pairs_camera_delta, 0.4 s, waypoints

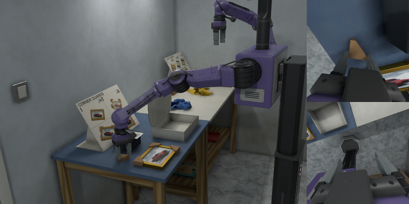R 394 -359 1813, 5 95 31, 53 -29 80, 94. L -150 270 1551, 6 95 31, 82 -22 52, 51. Base. Camera 757, -5 -95 -31

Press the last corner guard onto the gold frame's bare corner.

R: position x=+0 y=+0 z=+0 | L: position x=+33 y=-34 z=-30 rotation rx=-0.1 ry=-4.9 rz=-1.5 grip=-3 | base forward=+0 left=+0 turn_left=+0.0
